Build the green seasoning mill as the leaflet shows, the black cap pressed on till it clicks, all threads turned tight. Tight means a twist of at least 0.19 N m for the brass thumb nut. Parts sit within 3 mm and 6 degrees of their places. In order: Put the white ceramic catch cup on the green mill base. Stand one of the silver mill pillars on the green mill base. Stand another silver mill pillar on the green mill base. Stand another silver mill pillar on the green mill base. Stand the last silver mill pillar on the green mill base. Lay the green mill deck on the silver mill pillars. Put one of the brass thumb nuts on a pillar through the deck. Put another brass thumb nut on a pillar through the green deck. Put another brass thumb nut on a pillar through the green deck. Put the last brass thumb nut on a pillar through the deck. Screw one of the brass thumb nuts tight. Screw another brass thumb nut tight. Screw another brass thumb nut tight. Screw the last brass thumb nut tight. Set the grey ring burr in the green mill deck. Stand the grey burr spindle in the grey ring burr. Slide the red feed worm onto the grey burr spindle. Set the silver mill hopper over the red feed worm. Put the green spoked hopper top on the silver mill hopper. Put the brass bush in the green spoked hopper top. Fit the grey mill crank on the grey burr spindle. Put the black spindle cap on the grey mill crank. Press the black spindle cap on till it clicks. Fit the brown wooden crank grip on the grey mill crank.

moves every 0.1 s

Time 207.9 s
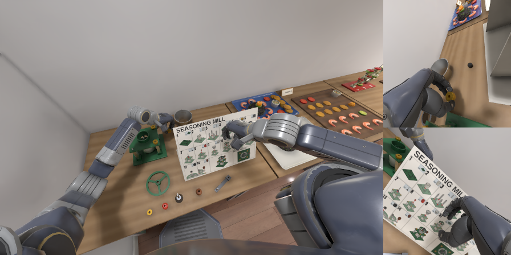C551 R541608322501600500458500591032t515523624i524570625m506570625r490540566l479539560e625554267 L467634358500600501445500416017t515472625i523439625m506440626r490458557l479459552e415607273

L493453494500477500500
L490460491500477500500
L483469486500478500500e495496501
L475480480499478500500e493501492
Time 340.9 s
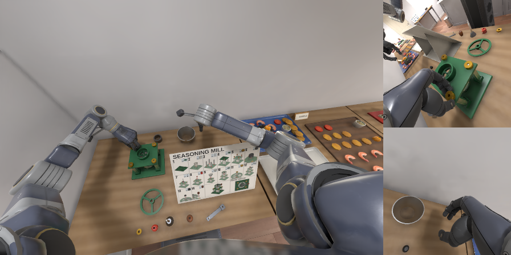C552 R514628358500600500519500598032t515523624i524570625m506570626r490540566l479539559e582593307 L418649337501600500408501539017t515470625i524437626m506438625r490458556l478458551e398587276

Lt500488497i499507498m500505498r500499500
hold
hold
Lt500490498i499505499m500503499
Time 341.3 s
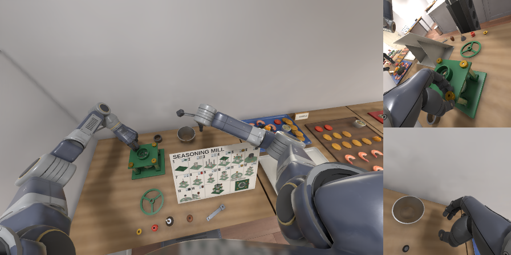C552 R514628358500600500519500598032t515523624i524570625m506570626r490540566l479539559e583593307 L418649337501600500412501547018t515470625i524438626m506438625r490457556l478458551e399586278

L501499499499500501500t500497499i500502499m500501499
Lt500501500i500499500m500499500
L501500498500498501500t500502500i500498500m500498500
L501499498500492501500t500503500i500496500m500497500
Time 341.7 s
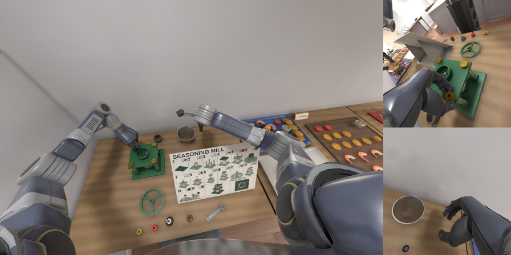C552 R514628358500600500519500598032t515523624i524570625m506570626r490540566l479539559e583593307 L418649337500600499411500546021t514472625i524436626m506436625r490457556l478458551e399586278

L501499499500483500500t500504500i500495500m500496500
L501500499501469500500t501504500i500494500m500495500r500502503l500501504e487513472
L500500498501457500500t501502500i500497500r500501503l500501503
L500499498500452500500r500502506l501502506
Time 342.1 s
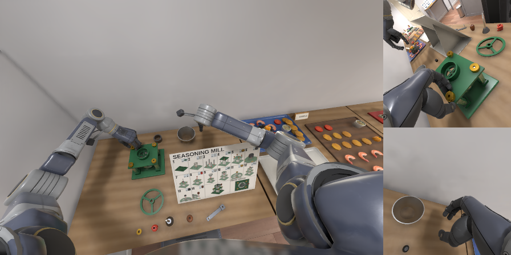C552 R514628358500600500519500598032t515523624i524570625m506570626r490540566l479539559e582593306 L419649337499600500401499513030t515476625i524431626m506432625r490458558l478459553e394592266

L500499499500451500500l500501503e496525454
L501499499501451500500l500500503
L502499499501451500500r500500502l500500502
L502499499500451500500r500500502e512522465
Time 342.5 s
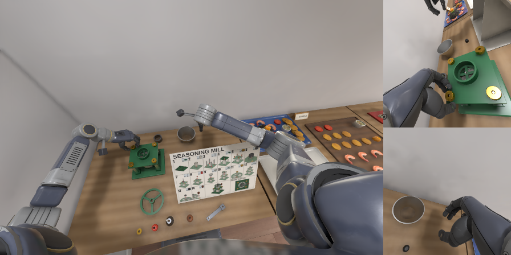C551 R514628358500600500519500598032t515523624i524570625m506570626r490540566l479539559e583593307 L419649337499600500424499435031t515476625i524431626m506431625r490459563l478460557e396604246

L501499499500451500500r500500502
L501499500500451500500r500500502l501500501
L501499500500451500500r500500502
L501500499500451501500l500500501
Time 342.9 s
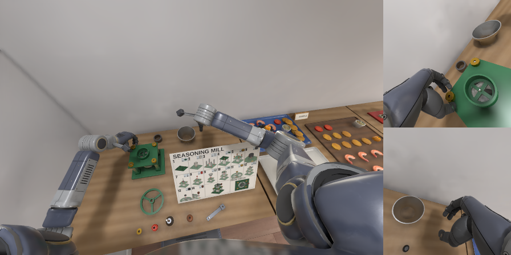C551 R514628358500600500519500598032t515523624i524570625m506570626r490540566l479539559e583593307 L419649337500600500488500401031t515476625i524431626m506431625r490459565l479460559e406614236

L500500499500451501500
L500500499500451501500
L500501498499451501500e517505524
L500501498499451501500
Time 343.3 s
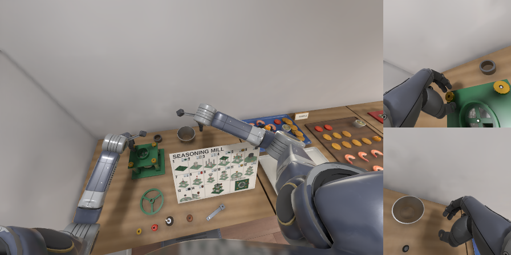C551 R514628358500600500519500598032t515523624i524570625m506570626r490540566l479539559e582593307 L418649337500600500558500418031t515476625i524431626m506431625r490459566l478460559e418620241

L499501499499450501500
L500501499500450501500e504490545
L501500498500454501500
L501499498499472500500
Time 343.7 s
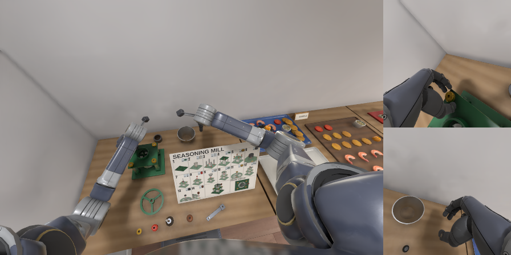C552 R514628358500600500519500598032t515523624i524570625m506570626r490540566l479539559e582593307 L418649337499600500597501477031t515476625i524430626m506431625r490459566l478460559e420617258

L501499499499490500500
L500499498
hold
hold
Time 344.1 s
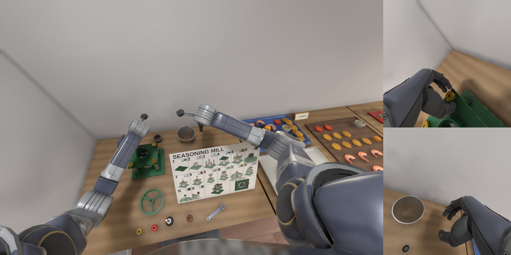C551 R514628358500600500519500598032t515523624i524570625m506570626r490540566l479539559e582593307 L418649337499600500599501486031t515476625i524431626m506431625r490459566l478460559e421616261

hold
L500501500
L499501500
hold
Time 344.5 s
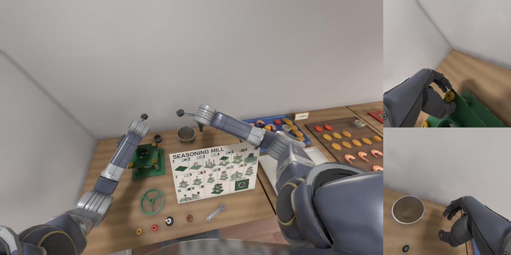C552 R514628358500600500519500598032t515523624i524570625m506570626r490540566l479539559e582593307 L418649337499600499599500486031t515476625i524431626m506431625r490459566l478460559e421616260

hold
hold
Lt500493500i499507500m500505500
L501499498
L501499498501500499500t500493500i500507500m500505500
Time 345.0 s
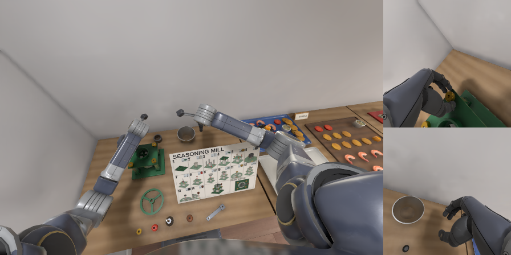C551 R514628358500600500519500598032t515523624i524570625m506570626r490540566l479539559e582593307 L418649337499600499599500486025t515474625i524434626m506433625r490459566l478460559e421616261

Lt500499500i500507500m500505500
L500499499500501500500t500500499i500502499m500505500
L500499499500502500500t500496499i500503499m500501500
L500500499500508500500t500489497i499505498m500502498r500500499
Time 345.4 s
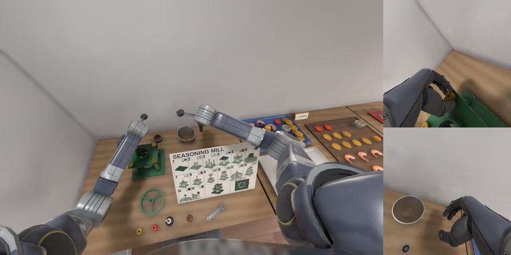C552 R514628358500600500519500598032t515523624i524570625m506570626r490540566l479539559e582593307 L418649337500600500599500485020t515473625i524438626m507437626r490459566l478460559e421617260

L501499499500517500500t501483496i499508498m500504498r500500497l501500498
L500499498500531500500t501485496i499507498e493506473
L500500499501543500500m499505498r500500497l501499497
L500499499501548500500r500500497e495507461
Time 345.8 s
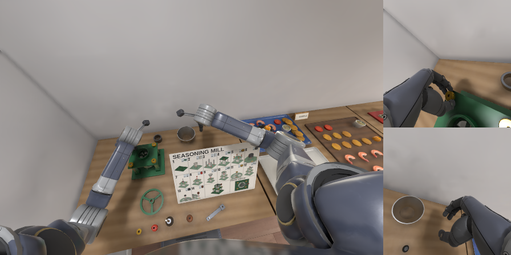C552 R514628358500600500519500598032t515523624i524570625m506570626r490540566l479539559e582593307 L418649337500600500583500444018t516470625i524438626m506437625r490459563l479460557e419620248

L500499499500549500500t500485496i498508498l500500498
L500499499500549500500t500484495i498509497m500506497r500500497l500500498
L500499499501549500500t501482495i498510497m500507497l500500498e478491482
L500499499501549500500r500500497l500499498
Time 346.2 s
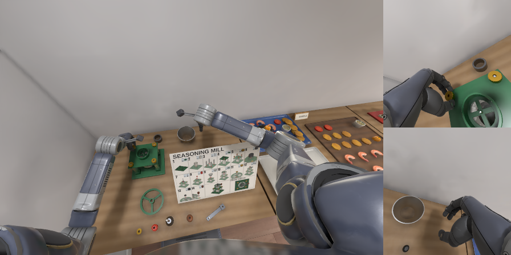C551 R514628358500600500519500598032t515523624i524570625m506570626r490540566l479539559e582593307 L419649337500600500524500403017t515470625i524438626m506437625r490460560l479460554e414619236

L500499499500549500500l500499498
L500499499500549500500r500499498l500499498
L500499499500550499500
L500499499500550499500
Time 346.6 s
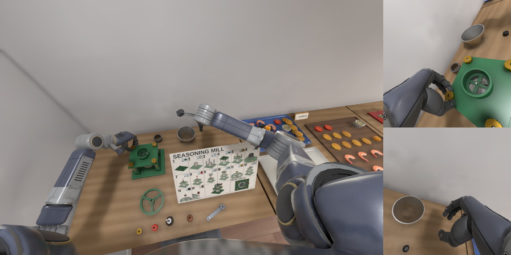C551 R514628358500600500519500598032t515523624i524570625m506570626r490540566l479539559e583593307 L419649337500600500452500412017t516470625i524438626m506437625r491459557l478459552e399608239

L501499499500549500500r499499499l500500499
L501499499500549500500
L501499499500550500500
L501499499500550500500t500483495i498511497r500499499
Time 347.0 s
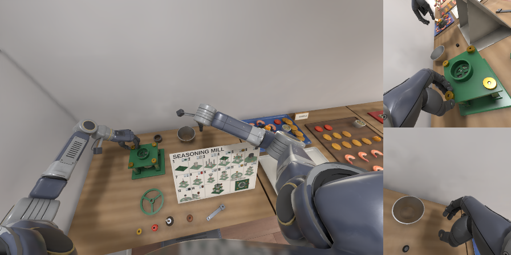C551 R514628358500600500519500598032t515523624i524570625m506570626r490540566l479539559e583593307 L418649337500600500405500468017t516470625i524438626m506437625r490458557l478458551e393598255

L501499499500549500500t500485496i498510497m500505498e506471553
L501499499500549500500t500488496i498508497m500504498r500499499
L501498499500546500500
L501498499500529500500t501487496m500505498
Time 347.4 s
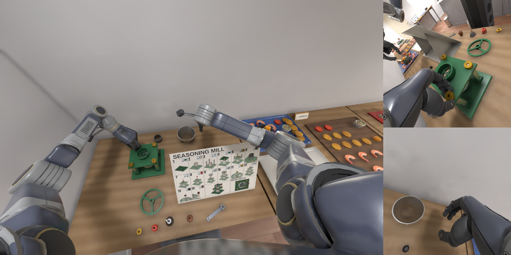C552 R514628358500600500519500598032t515523624i524570625m506570626r490540566l479539559e583593307 L418649337500600500408500539018t515470625i524438626m506437625r490457556l478458551e398586276

hold
L501498498t500486496i499509497
hold
Lt500489497i499507498m500504498
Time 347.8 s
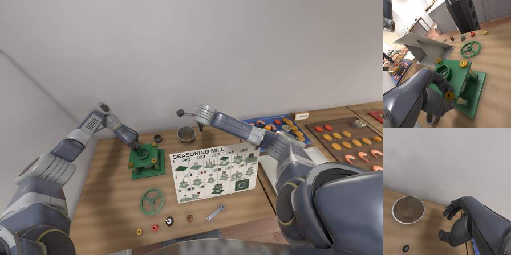C552 R514628358500600500519500598032t515523624i524570625m506570626r490540566l479539559e583593307 L419649337500600500412500547018t515470625i524438626m506437625r490457556l478458551e399586278

R501500499 Lt500496499i499502499m500501499
L502498499t501501500i499499500m500499500
L502497499501500501500t501502500i500497500m500498500
L502497499501498501500t500503500i500496500m500497500
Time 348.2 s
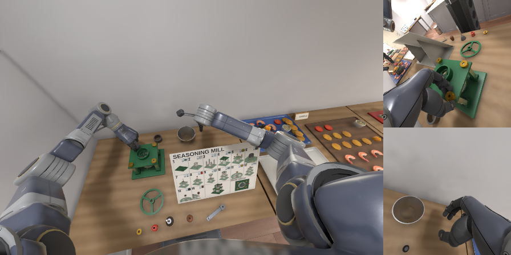C552 R514628358500600500519500598032t515523624i524570625m506570626r490540566l479539559e583593307 L419649337500600500412500547021t516473625i524436626m506436625r490457556l478458551e399586278

L501499498500492500500t500503500i500496500m500495500
L501500498500483500500t500504500i500495500r500502504l500501501
L500500499500469500500t500502500r500501504l501502505e487512472
L500500499500457500500r500502507l500501504
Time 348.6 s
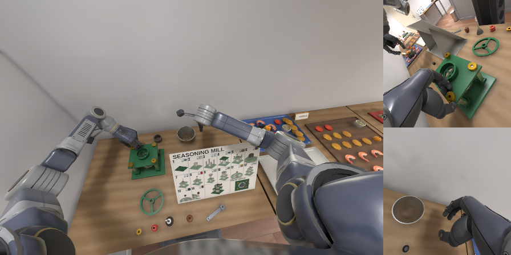C552 R514628358500600500519500598032t515523624i524570625m506570626r490540566l479539559e582593306 L419649337499600500402499521030t516476625i524431626m506431625r490459559l478460553e395589271

L500499498501452500500l500501503
L500499498501451499500r500500504l500500502e495525452
L501499499500451499500r500500502
L501499499500451500500r500500502l501500502
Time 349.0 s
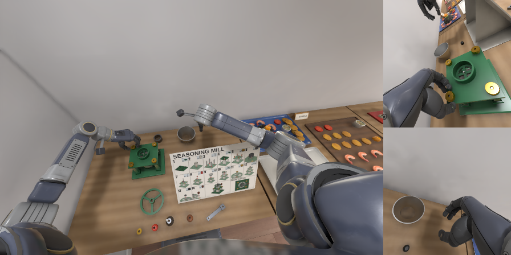C551 R514628358500600500519500598032t515523624i524570625m506570626r490540566l479539559e583593307 L419649337499600500418500442031t515476625i524430626m506431625r490459564l478460557e393600250

L502499499500451500500
L502499500500451500500r500500502l500500502
L501499500500451500500l500500502
L500499499501451500500
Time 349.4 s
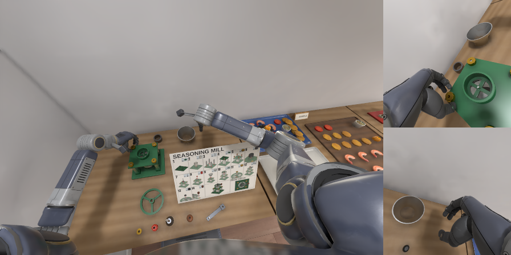C551 R514628358500600500519500598032t515523624i524570625m506570626r490540566l479539559e583593307 L419649337500600500470500405031t515476625i524430626m506431625r490459566l478460559e401610237

L500500499501451500500
L501500499500451500500e533519506
L500500499499451500500
L500501499499450500500
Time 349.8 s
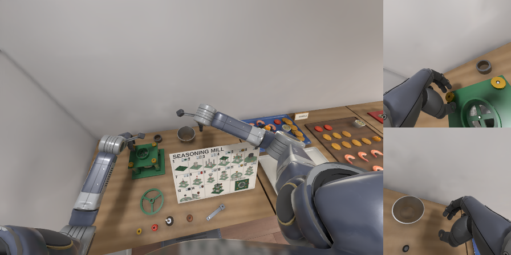C551 R514628358500600500519500598032t515523624i524570625m506570626r490540566l479539559e582593307 L419649338501600501550501413031t515476625i524430626m506431625r490459566l478460559e415619238

L500502498499450500500e510500533
L500501498499451501500
L499500498499451501500
L500500498499454500500
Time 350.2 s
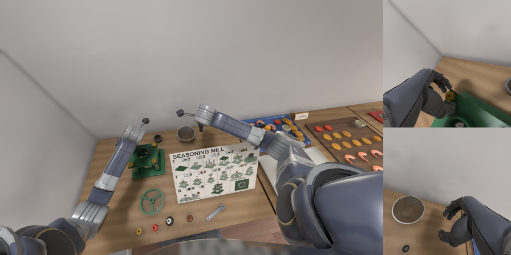C551 R514628358500600500519500598032t515523624i524570625m506570626r490540566l479539559e582593307 L418649337500600501595500469031t515476625i524430626m506431625r490459566l478460559e420618253

L501499499499471500500e503490530
hold
hold
L500499498500500500500
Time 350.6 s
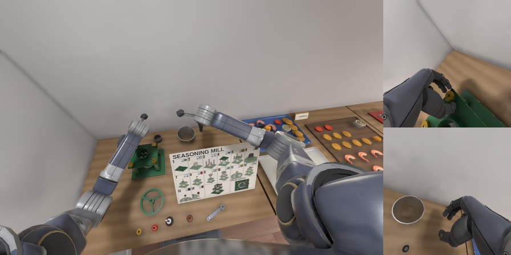C552 R514628358500600500519500598032t515523624i524570625m506570626r490540566l479539559e582593307 L419649337500600500599500486031t515476625i524430626m506431625r490459566l478460559e420616260

hold
hold
L500501499t500494500i500505500m501503501
L499501499i500506500m501504501
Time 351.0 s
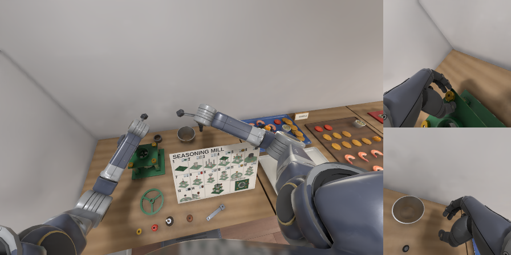C552 R514628358500600500519500598032t515523624i524570625m506570626r490540566l479539559e582593307 L419649337500600500599500486027t516474625i524432626m506432625r490459566l478460559e420616260

L499501499t499494500i500506500m500505500
L499501499499501500500t499494500i500506500m500506500
Lt500500499i500506500m500506500
L499500499500502500500t500497499i500502499m500501499
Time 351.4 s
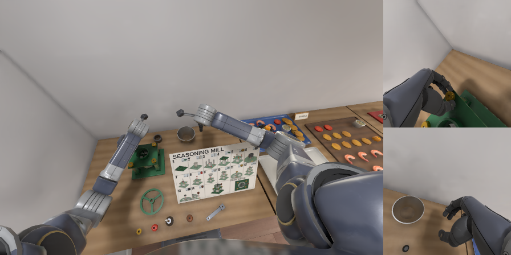C551 R514628358500600500519500598032t515523624i524570625m506570626r490540566l479539559e582593307 L418649337500600500599500485019t515472625i524438626m507437626r490459566l478460559e420616261

L500500499500508500500t500491497i499503498m500502498r500500499
L501500499500517500500t501483496i499504498m499504497r500500497l501500498
L500500498500531500500t501480495i499507498m499507498
L499500499500543500500t501482495i499508498m500507498r500500497l501500497e493508463
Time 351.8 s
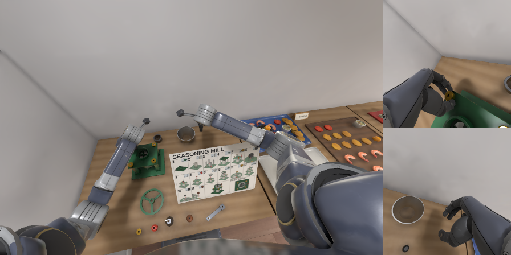C552 R514628358500600500519500598032t515523624i524570625m506570626r490540566l479539559e582593307 L418650337500600499588500452017t516470625i524438625m506437625r490459564l479460558e419618253

L499500499500548500500r500500497
L499500499501549499500t500483495m500507497r500500497l500500498e492503465
L499500500501549499500r500500497l500500498
L499500500500549500500
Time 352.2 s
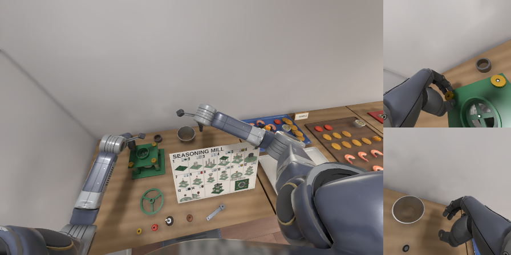C551 R514628358500600500519500598032t515523624i524570625m506570626r490540566l479539559e582593307 L419650338500600499533499405017t516470625i524438625m506438625r490460560l479460555e416619239

L499500499500549500500r500499497l500499498e466482490
L499500499501549499500
L499500499500549499500t499483495r500499497l500499498
L499500500500550499500
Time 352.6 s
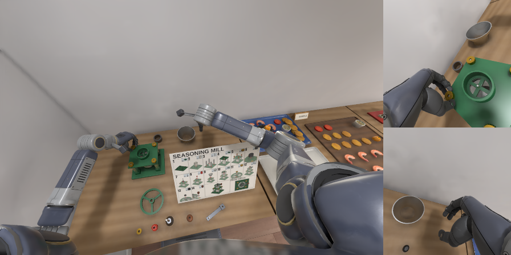C551 R514628358500600500519500598032t515523624i524570625m506570626r490540566l479539559e582593307 L419650337499600499460499408017t516470625i524438625m506438625r490459558l478459553e401610237

L500500500500550499500
L500499500500549499500r499499499l500499498
L500499500500549499500
L500499500500550499500
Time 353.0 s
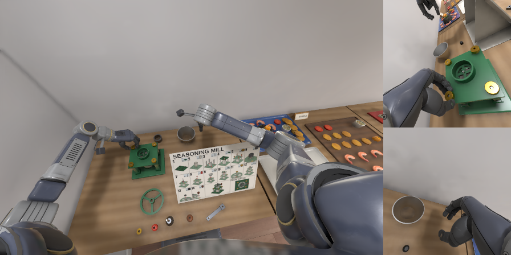C551 R514628358500600500519500598032t515523624i524570625m506570626r490540566l479539559e582593307 L418650337499600499413499451017t516470625i524438625m506438625r490458556l478458551e393599251

L500499500500550500500
L501499500500549500500e508472552
L501499499500549499500
L501499500500546499500t498484494r500499499
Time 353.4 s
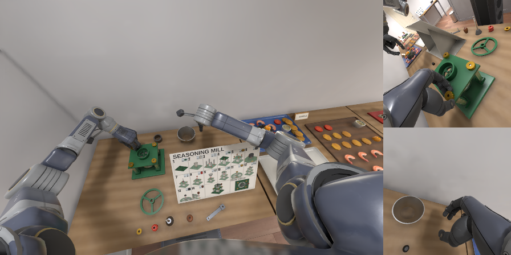C551 R514628358500600500519500598032t515523624i524570625m506570626r490540566l479539559e583593307 L418650337500600500405500531017t516469625i524438626m506437625r490458556l478458551e395589272

L501499500500529500500
L501498499500511500500
L501498499
hold
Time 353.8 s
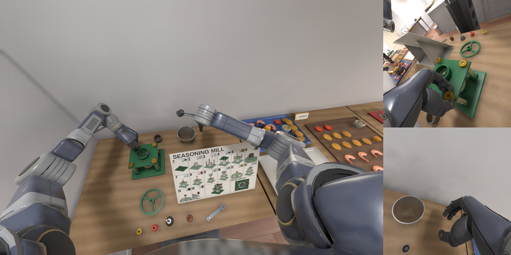C552 R514628358500600500519500598032t515523624i524570625m506570626r490540566l479539559e583593307 L418650337500600500412500547017t515469624i524438626m506437625r490457556l478458550e399585278

Lt499488497i499506498m500505498
Lt499496499i500502499m500502499
L502498499499500501500t500501500i500499500m500499500
L503498499t500502500i500498500m500498500
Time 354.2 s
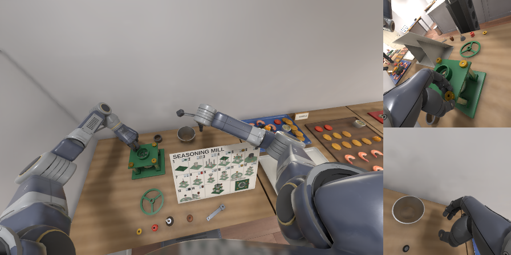C552 R514628358500600500519500598032t515523624i524570625m506570626r490540566l479539559e583593307 L419650337500600499412500547020t516471624i525437626m506436625r490457556l478458550e399585279

L502497499500498501500t500503500i500497500m500497500
L502498499500491500500t499503500i500496500m500495500
L501499498500483500500t499504500i499495500r500502504l500502504e491505486
L500500498501469500500r500501504l500501503
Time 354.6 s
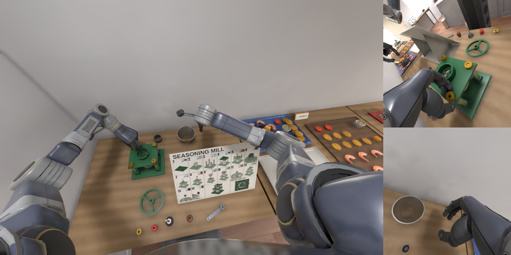C552 R514628358500600500519500598032t515523624i524570625m506570626r490540566l479539559e582593306 L419649337499600499404499529029t515475624i524432626m506431625r490458558l478459552e397586275

L500500498501457500500t500501500r500502507l501502506
L500499498500452500500l501501502e488522454
L500499499500451500500r500500504l501502503
L501499499500451500500r500500502l501501503
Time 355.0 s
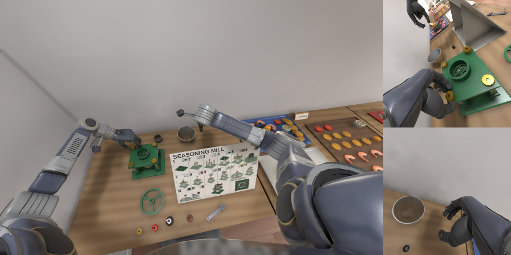C551 R514628358500600500519500598032t515523624i524570625m506570626r490540566l479539559e583593307 L419649337499600499409499458030t515476624i524431626m506431625r490459563l479461556e392596256

L502499499500451500500r500500502
L502499500500451501500r500500502e509520464
L502499500500451501500r500500502
L501499499501451500500l500499501
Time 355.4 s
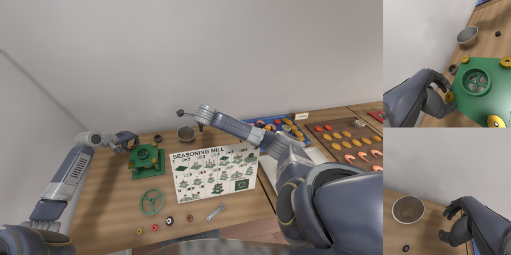C551 R514628358500600500519500598032t515523624i524570625m506570626r490540566l479539559e583593307 L419649337499600499461499408030t515476624i524431626m506431625r490459566l479462559e396606240

L501500499501451500500
L500500499500451501500
L500500499500451501500
L500500499500451501500
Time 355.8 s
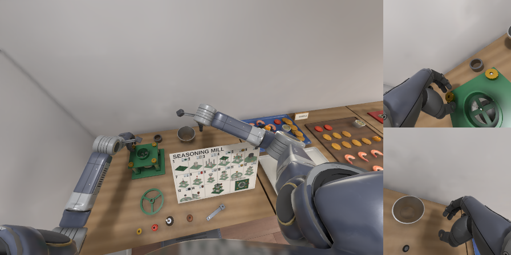C551 R514628358500600500519500598032t515523624i524570625m506570626r490540566l479539559e582593307 L419649338500600500533500406030t515476624i524431626m506431625r490459566l479461560e411617237

L500501499499450501500e519507526
L500501498499450501500
L499500498499450501500
L499500498499451501500e506491545
